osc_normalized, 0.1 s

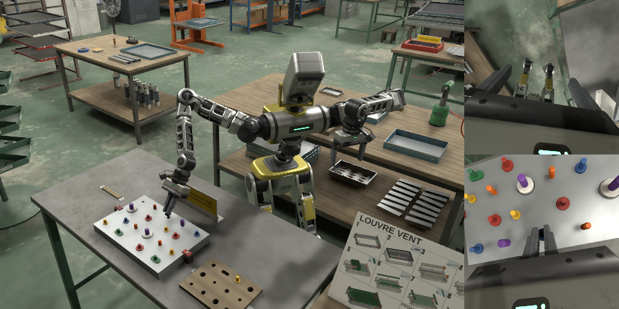R 171 -622 75, 28 -50 -82, -87 -49 0, 10. L 402 34 312, 0 0 -100, 0 -100 0, 110. Base. Camera 1430 -791 1051, -82 29 -50, 34 94 0

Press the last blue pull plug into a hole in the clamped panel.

[0.000, 0.000, 0.000, 0.000, 0.000, 0.000, 1.00, 0.000, 0.000, 0.000, 0.000, 0.000, 0.000, -1.00, 0.000, 0.000, 0.000]
